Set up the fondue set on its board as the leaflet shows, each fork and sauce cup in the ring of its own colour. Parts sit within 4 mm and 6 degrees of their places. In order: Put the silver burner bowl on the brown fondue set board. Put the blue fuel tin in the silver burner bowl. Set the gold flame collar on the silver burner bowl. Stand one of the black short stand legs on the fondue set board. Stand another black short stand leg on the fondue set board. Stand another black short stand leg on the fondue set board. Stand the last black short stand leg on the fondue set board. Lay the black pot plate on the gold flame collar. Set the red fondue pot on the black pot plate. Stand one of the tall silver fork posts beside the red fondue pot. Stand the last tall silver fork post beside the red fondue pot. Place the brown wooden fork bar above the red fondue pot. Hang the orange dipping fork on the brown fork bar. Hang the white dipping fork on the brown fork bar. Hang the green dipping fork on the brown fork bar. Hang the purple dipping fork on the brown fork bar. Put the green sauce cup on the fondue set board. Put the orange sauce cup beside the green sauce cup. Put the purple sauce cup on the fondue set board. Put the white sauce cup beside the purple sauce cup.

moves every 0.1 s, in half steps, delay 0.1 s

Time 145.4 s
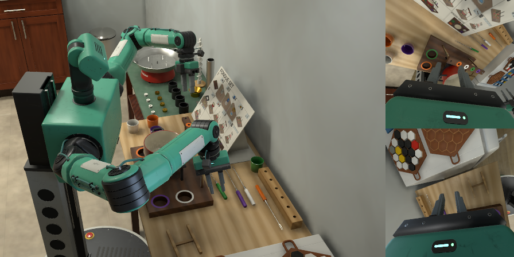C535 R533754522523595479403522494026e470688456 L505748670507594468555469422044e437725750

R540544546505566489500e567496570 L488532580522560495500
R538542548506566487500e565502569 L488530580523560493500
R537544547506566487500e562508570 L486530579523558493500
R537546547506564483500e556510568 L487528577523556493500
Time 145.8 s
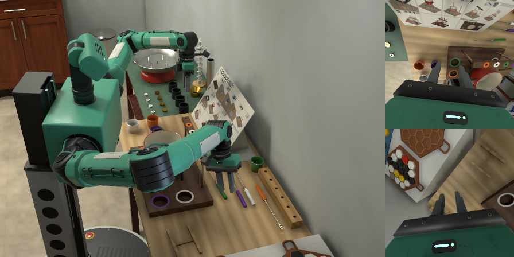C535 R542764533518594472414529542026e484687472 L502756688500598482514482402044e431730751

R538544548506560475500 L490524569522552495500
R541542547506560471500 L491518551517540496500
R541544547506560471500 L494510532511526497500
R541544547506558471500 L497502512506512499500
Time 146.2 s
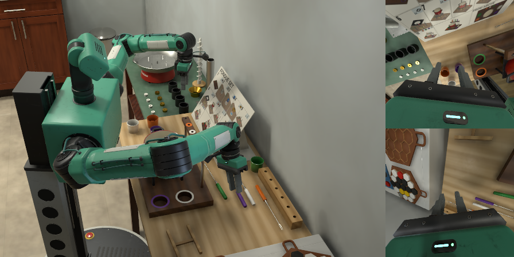C535 R551774543519593468448538577026e496690487 L500762703500600497476497403044e425735752

R541544547505558470500
R541544547505560470500 L498498499
R541544547506560471500
R540542546506560471500e530534583 L497498498
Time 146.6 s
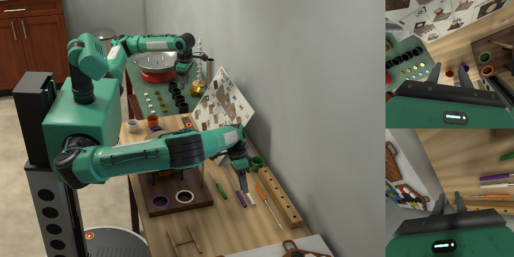C535 R561784554523589462496540591026e505696503 L500762705500600500471500404044e424736752

R540542546505560470500
R540542546505558470500
R540544546505558470500
R538544548506560468500
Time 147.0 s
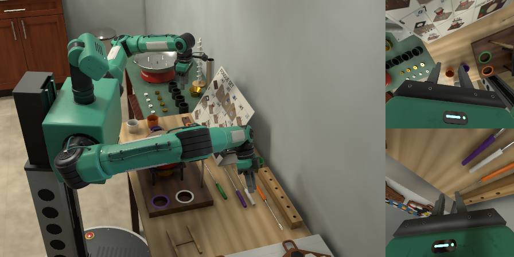C535 R570794565524586454544532584026e511704521 L500762705500600500471500404044e424736752

R537542550508560469500e515576578
R538542548506558471500e512596574
R538542545505556473500e505604574
R531536536503548476500e496592571
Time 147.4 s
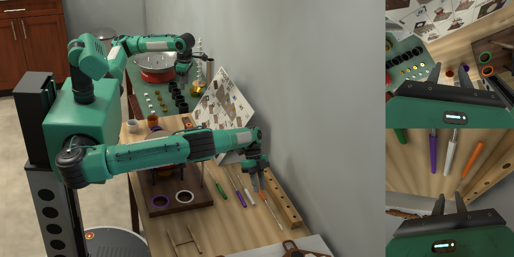C535 R579804576520583448582515555026e514720538 L500762705500600500471500404044e424736752

R522526526503534481500
R511514516503520488500
R505504508502512494500
R502500501
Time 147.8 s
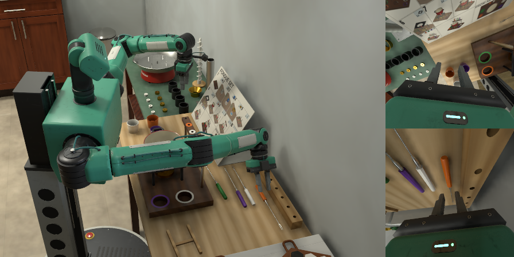C535 R584810583517582445595501531026e513734550 L500762705500600500471500404044e424736752

hold
Re499510497
R497498498
hold
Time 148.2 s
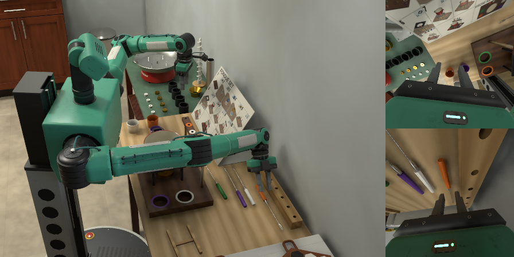C535 R585811583516582445596500529026e512736551 L500762705500600500471500404044e424736752

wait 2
L498498496
hold
L498496496
hold
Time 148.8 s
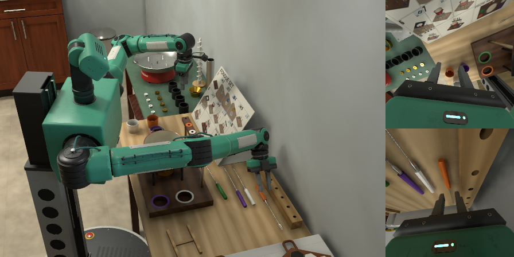C535 R585811583516582445596500529026e513736551 L500762705500600500471500404044e424736752

hold
hold
R498512492501500498500
R497528489502502497500
R496540491
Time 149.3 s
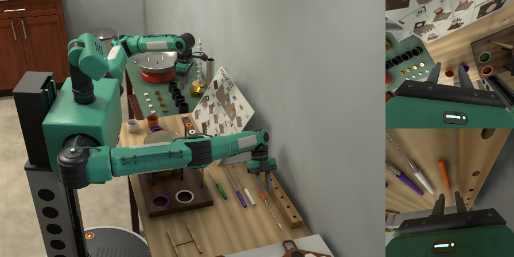C535 R585813582517582445596500529026e513736551 L500762705500600500471500404044e424736752

R499544494
R499532497
R497516498
R497504498
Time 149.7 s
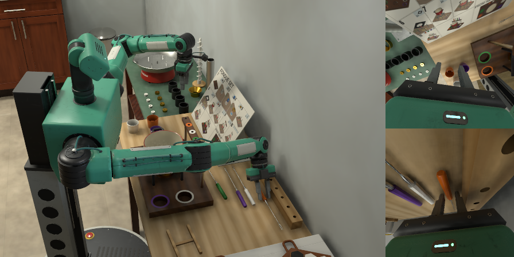C535 R585821581517582445596499528026e512742552 L500762705500600500471500404044e424736752

hold
hold
R497500498
R497496498502500501474
hold
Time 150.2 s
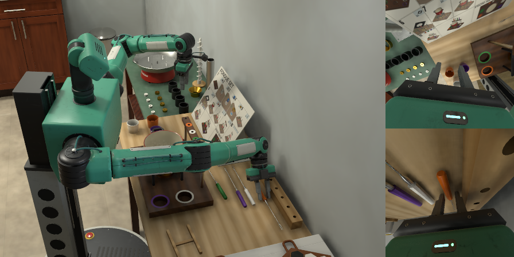C535 R585821581517582445596499528026e512742552 L500762705500600500471500404044e424736752

hold
hold
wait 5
R497496498
hold
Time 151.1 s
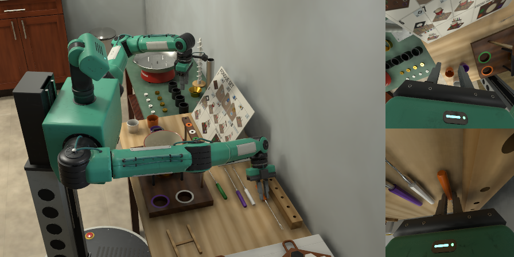C535 R585820581517582445596499528013e512742551 L500762705500600500471500404044e424736752

hold
hold
R497482498503500499500
R497462498504500500500
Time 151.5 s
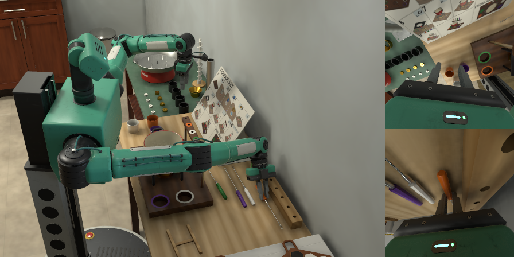C535 R585820581517582446596499528013e512742551 L500762705500600500471500404044e424736752

R494432501512500503500
R487408506520500506500
R481394507526500507500
R475394510530500509500
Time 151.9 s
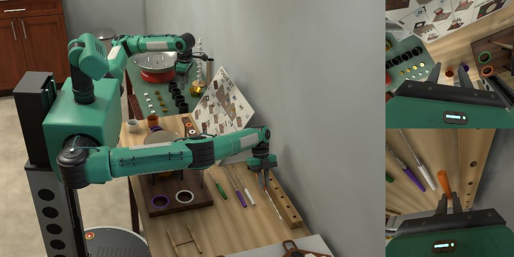C535 R583804582515588455596498528013e514731543 L500762705500600500471500404044e424736752

R468394513531500510500
R462398516533500511500
R455400519535500512500
R447402521536500513500
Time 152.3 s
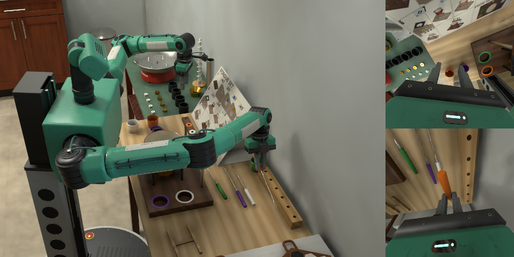C535 R576782586508597477596498528013e514717528 L500762705500600499471500404044e424736752

R440406524537500512500
R435408525537500512500
R429410526539500513500
R425416529539500513500
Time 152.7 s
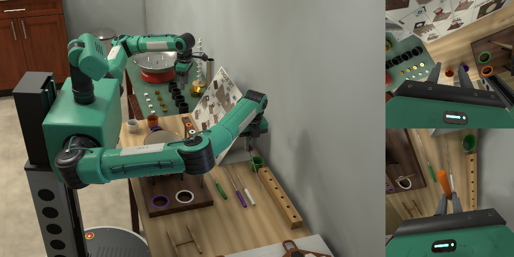C535 R564762592500600505596499528013e511710514 L500762705500600499471500404044e424736752

R420418530539500513500
R417420530541500514500
R416422532541500514500
R414422531541500514500
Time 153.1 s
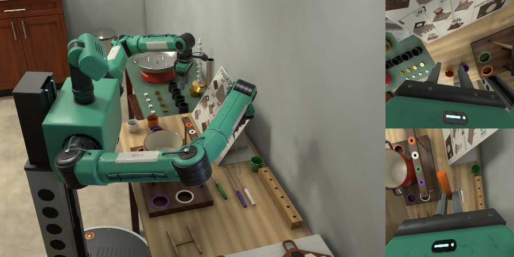C535 R547745598492594533596499528013e508708501 L500762705500600499471500404044e424736752

R414422531541498514500
R414420531541498514500
R414422531543500515500
R415432529543500515500
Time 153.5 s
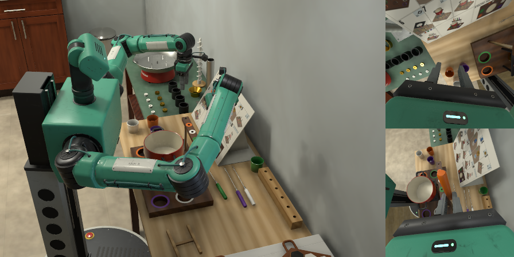C535 R529728606483579559596499528013e506711491 L500762705500600499471500404044e424736752

R431464523539500513500
R453496515531500510500
R476512508521498508500
R492512502510498504500
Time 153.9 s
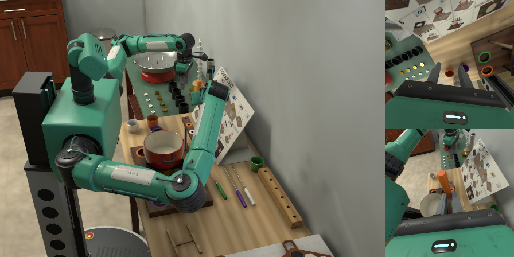C535 R516723611478560577596500528013e505719484 L500762705500600500471500404044e424736752

R496506500
hold
hold
hold
